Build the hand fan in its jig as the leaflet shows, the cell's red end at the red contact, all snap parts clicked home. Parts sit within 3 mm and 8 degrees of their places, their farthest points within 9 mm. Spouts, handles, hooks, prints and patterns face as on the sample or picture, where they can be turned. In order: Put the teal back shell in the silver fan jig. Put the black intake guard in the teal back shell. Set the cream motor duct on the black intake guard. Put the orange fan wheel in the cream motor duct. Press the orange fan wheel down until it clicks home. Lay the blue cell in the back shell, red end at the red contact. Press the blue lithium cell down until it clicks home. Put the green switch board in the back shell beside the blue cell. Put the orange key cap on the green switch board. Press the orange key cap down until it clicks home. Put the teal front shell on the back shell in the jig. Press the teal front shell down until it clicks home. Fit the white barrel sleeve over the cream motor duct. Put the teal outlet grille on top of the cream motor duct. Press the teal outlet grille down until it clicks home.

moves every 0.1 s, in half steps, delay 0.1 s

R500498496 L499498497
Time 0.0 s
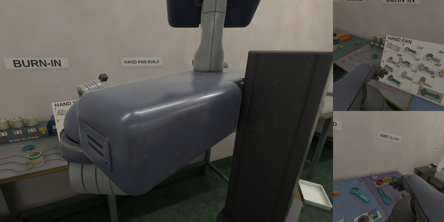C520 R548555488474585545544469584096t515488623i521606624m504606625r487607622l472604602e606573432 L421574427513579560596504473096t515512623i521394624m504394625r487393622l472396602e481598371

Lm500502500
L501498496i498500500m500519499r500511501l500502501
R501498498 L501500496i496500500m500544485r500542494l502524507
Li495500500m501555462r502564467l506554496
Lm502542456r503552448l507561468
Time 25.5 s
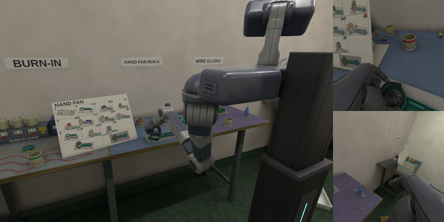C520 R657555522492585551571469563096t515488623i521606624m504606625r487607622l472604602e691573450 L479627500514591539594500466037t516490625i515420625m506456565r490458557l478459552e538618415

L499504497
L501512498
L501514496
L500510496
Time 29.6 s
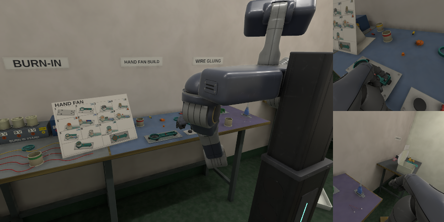C520 R658554523492585552571469563096t515488623i521606624m504606625r487607622l472604602e692573450 L529622512509591541598500479056t515502625i515405626m506456574r490460566l478461559e554613416

B512461499
B515454499
B516448499
B517446500
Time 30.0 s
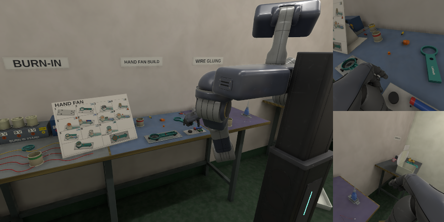C520 R673555536492585551571469563096t515488623i521606624m504606625r487607622l472604602e704573462 L543622526509591541598500479056t515502625i515405626m506456574r490460566l478461559e566613427

B517447500
B515451499
B513457499
B511465500
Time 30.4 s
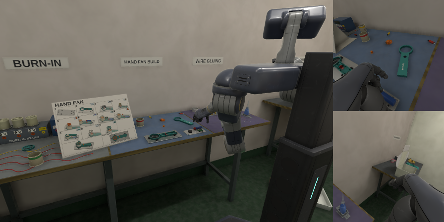C520 R691555553492585551572469563096t515488623i521606624m504606625r487607622l472604602e723573478 L561622543509591541598500479056t515502625i515405626m506456574r490460566l478461559e584613444

B508475500
B504487500
hold
hold
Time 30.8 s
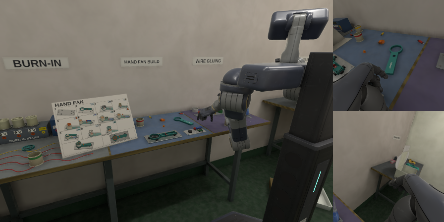C520 R698555559492585551572469563096t515488623i521606624m504606625r487607622l472604602e732573486 L569622549508591541598500479056t515502625i515405626m506456574r490460566l478461559e593614452

hold
L502500501
hold
hold
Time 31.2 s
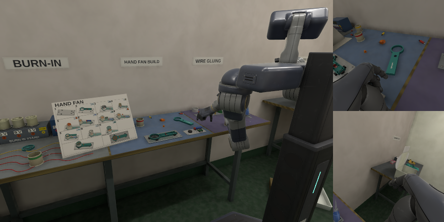C520 R697554558492585552571469563096t515488623i521606624m504606625r487607622l472604602e731573486 L568622548509591541598500479056t515502625i515405626m506456574r490460566l478461559e593613452

hold
hold
hold
hold
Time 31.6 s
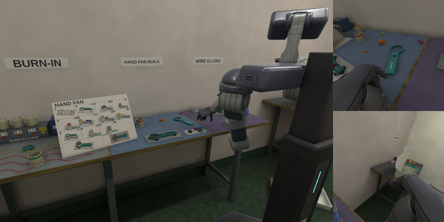C520 R697555558492585552572469563096t515488623i521606624m504606625r487607622l472604602e731573486 L568622549509591541598500479056t515502625i515405626m506456574r490460566l478461559e593613452

L504488500
L515476501
L537470505500496500500
L558470511502494501500
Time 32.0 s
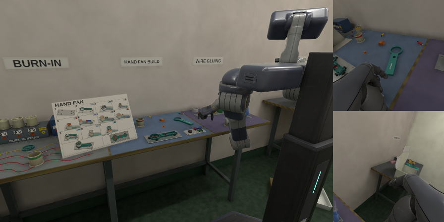C520 R697555559492585551572469563096t515488623i521606624m504606625r487607622l472604602e731573486 L570619549508591541598500479056t515502625i515405626m506456574r490460566l478461559e594612453

L575474516502494501500
L586482515500494500500
L590488517499494497500
L592492517499494497500
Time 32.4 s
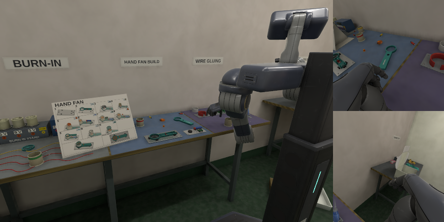C520 R698555559492585552572469563096t515488623i521606624m504606625r487607622l472604602e731573486 L588615553506591542599501484056t515502625i515405626m506456574r490460566l478461559e601607458

L590496517501494498500
L589500519501494498500
L580504515501494498500
L566508512500496500500
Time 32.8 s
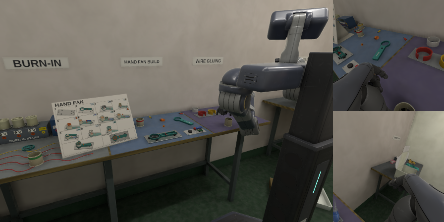C520 R698555559492585552572469563096t515488623i521606624m504606625r487607622l472604602e731573486 L607614558505591542599499489056t515502625i515405626m506456574r490460566l478461559e608598463

L545512506500496500500
L525510503502498501500
L511506500
hold
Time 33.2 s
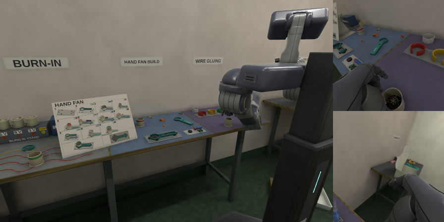C520 R698555559492585552572469563096t515488623i521606624m504606625r487607622l472604602e731573486 L616617560503591542600500491056t515502625i515405626m506456574r490460566l478461559e612592466

hold
hold
L498498499500506500500
L496498499500512500500
L497500497500522500500e498520482
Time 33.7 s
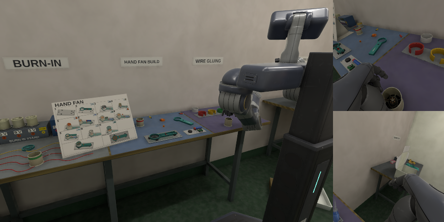C520 R698555559492585552572469563096t515488623i521606624m504606625r487607622l472604602e731573486 L616617560505591542599500488056t515502625i515405626m506456574r490460566l478461559e612592465

L497498497501530498500
L496498499500534500500
L496498499500536500500
L496498499500538500500
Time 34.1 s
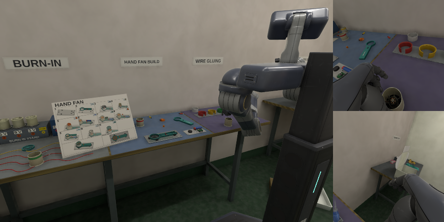C520 R698555559492585552572469563096t515488623i521606624m504606625r487607622l472604602e731573486 L616617560514591539594500466056t515502625i515405626m506456574r490460566l478461559e610598461

L496498499500538500500
L496500499502536501500
L496500499503536499500
L496498499501538498500
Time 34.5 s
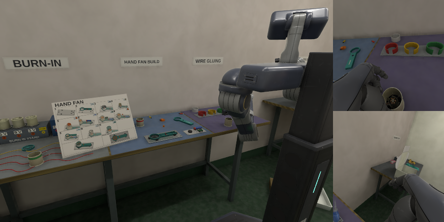C520 R698555559492585551572469563096t515488623i521606624m504606625r487607622l472604602e731573486 L616617560525591534581500441056t515502625i515405626m506456574r490460566l478461559e606604457

L494498500500538500500
L496498500500538500500
L498498499500538500500
L496498499500538500500
